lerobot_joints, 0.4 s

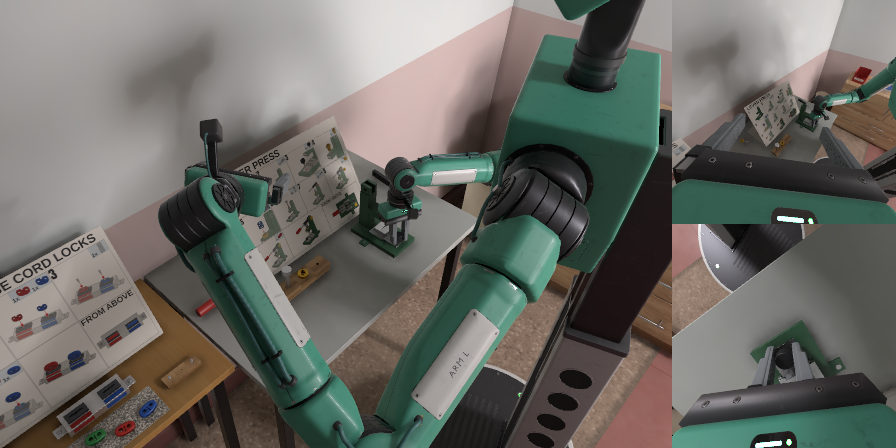R joints 4 28 -35 111 31 -97 81, 381 -175 35, -9 8 -99, 65 76 0, 24. L joints 27 62 6 112 122 -79 137, 500 331 570, 26 -88 -39, -97 -24 -10, 110. Torso joints 816. Base. Camera 96 883 1081, 30 -67 -68, -91 -42 1
{"right_j1.pos": 3.8, "right_j2.pos": 27.6, "right_j3.pos": -35.3, "right_j4.pos": 111.0, "right_j5.pos": 31.2, "right_j6.pos": -97.5, "right_j7.pos": 81.4, "right_grip.pos": 22, "left_j1.pos": 26.8, "left_j2.pos": 61.8, "left_j3.pos": 5.9, "left_j4.pos": 112.4, "left_j5.pos": 122.2, "left_j6.pos": -79.4, "left_j7.pos": 136.8, "left_grip.pos": 100, "t1.pos": 815.7, "forward.pos": 0.0, "left.pos": 0.0, "turn_left.pos": 0.0}

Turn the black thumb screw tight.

{"right_j1.pos": -5.3, "right_j2.pos": 16.6, "right_j3.pos": -21.6, "right_j4.pos": 112.7, "right_j5.pos": 19.8, "right_j6.pos": -98.4, "right_j7.pos": 117.5, "right_grip.pos": 14, "left_j1.pos": 26.8, "left_j2.pos": 61.8, "left_j3.pos": 5.8, "left_j4.pos": 112.5, "left_j5.pos": 122.1, "left_j6.pos": -79.3, "left_j7.pos": 136.9, "left_grip.pos": 100, "t1.pos": 815.8, "forward.pos": 0.0, "left.pos": 0.0, "turn_left.pos": 0.0}
